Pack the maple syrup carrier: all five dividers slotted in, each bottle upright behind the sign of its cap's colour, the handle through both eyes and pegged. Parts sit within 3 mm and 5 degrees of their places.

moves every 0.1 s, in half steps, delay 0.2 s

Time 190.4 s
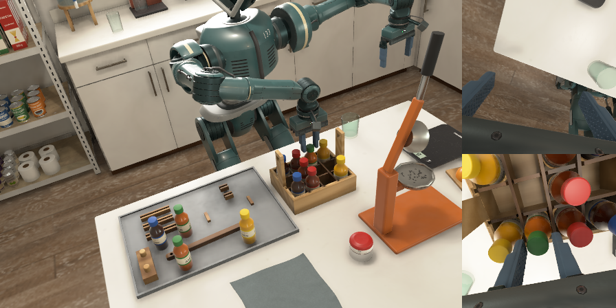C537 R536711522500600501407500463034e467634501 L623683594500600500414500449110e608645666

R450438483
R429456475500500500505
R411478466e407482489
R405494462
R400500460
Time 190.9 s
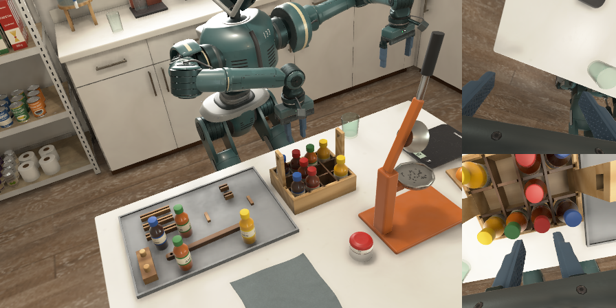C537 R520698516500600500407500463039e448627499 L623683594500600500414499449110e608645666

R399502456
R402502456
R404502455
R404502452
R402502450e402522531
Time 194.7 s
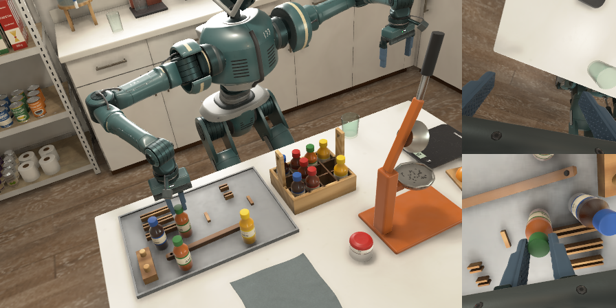C537 R432715468501600500407501464025e381651523 L623683594500600500414500449110e608645666

R549454504e522474480
R573448510
R591448512
R601456514
R607460515
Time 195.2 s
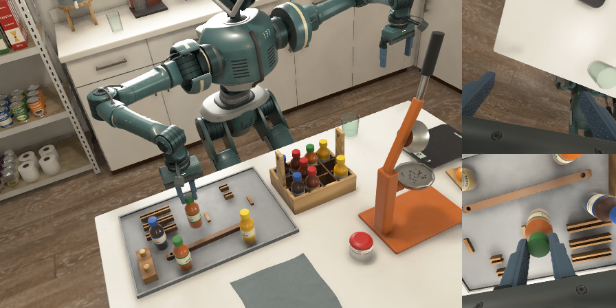C537 R447704469501600500407501463026e387645516 L623683594500600500414500449110e608645666

R607460515e570456459
R605458516
R605456519
R606458520
R604460520
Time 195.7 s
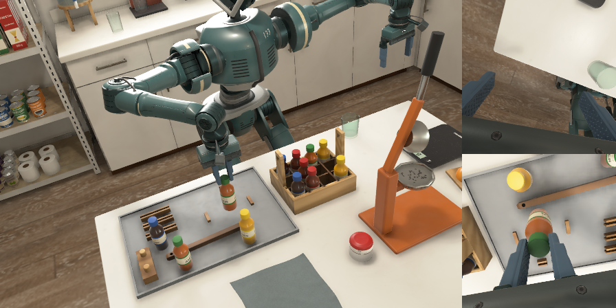C537 R476693474500600500407501463026e407634505 L623683594500600500414500449110e608645666

R602460522e587466484
R602460524e591464491
R605460527
R603464529
R604478533
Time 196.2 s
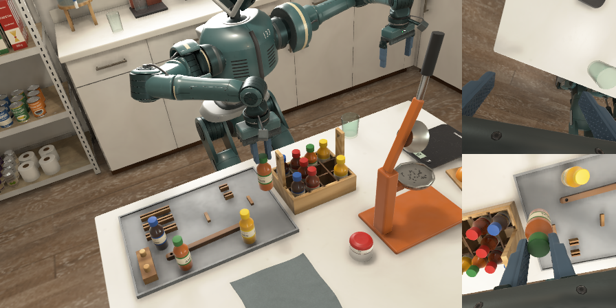C537 R507681481500600501407500463026e431625500 L623683594500600500414500449110e608645666

R607490539
R603496547
R597494553
R584496564
R565504573e561490523
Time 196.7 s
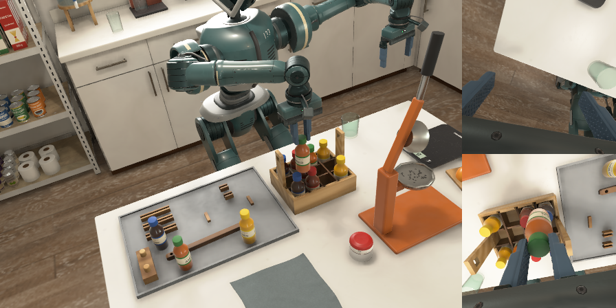C537 R532679491500600500407500463026e457623503 L623683594500600500414500449110e608645666

R537520574
R513540569
R498566549
R494582529
R495570512
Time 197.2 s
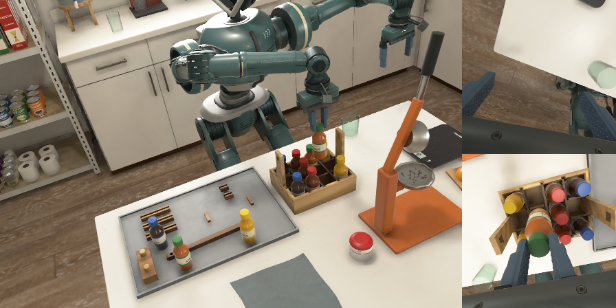C537 R541687509500600500407500463026e466623505 L623683594500600500414500449110e608645666

R497546505
R499522501
hold
hold
hold
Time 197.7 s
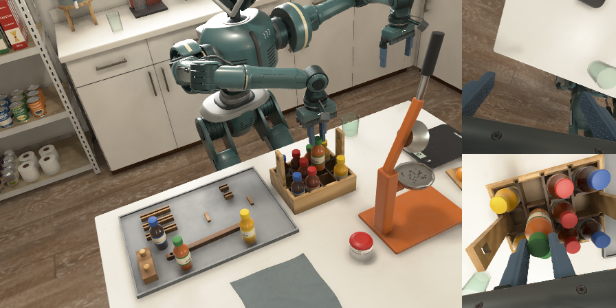C537 R541699510500600500407501464026e467628503 L623683594500600500414500449110e608645666

R500516500
R500538500500498500500
R500556500
R500562500
R499552501
R499538501
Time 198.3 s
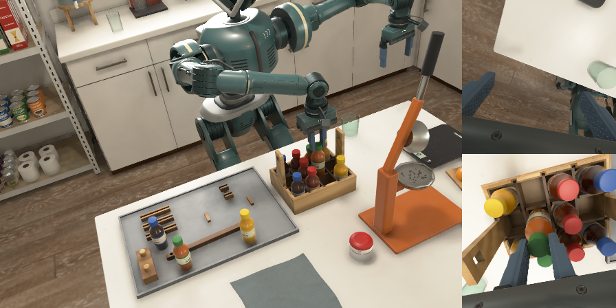C537 R541708510500600501407500463026e469633502 L623683594500600500414500449110e608645666

R500522500
R500508500500500500510
R500502500500500500508
hold
hold
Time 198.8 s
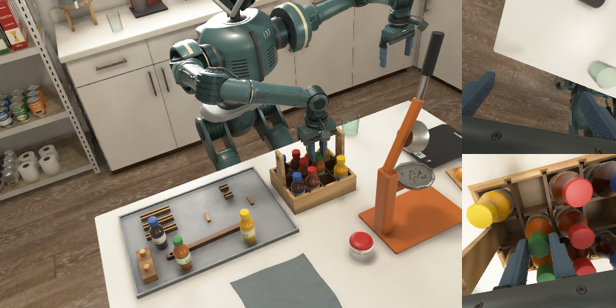C537 R541715510500600500407500463035e469636502 L623683594500600500414500449110e608645666

R500496500
R500484500
R497466497
R491444487
R482430473e470462500
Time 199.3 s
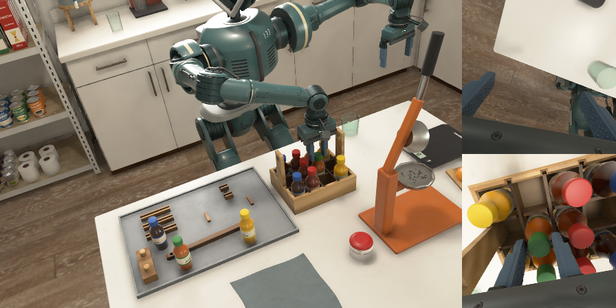C537 R541712510500600500407501463034e469634502 L623683594500600500414500449110e608645666

R466440458e456464496
R450458440500500500505e444480488
R438480427
R430492421
R424500420
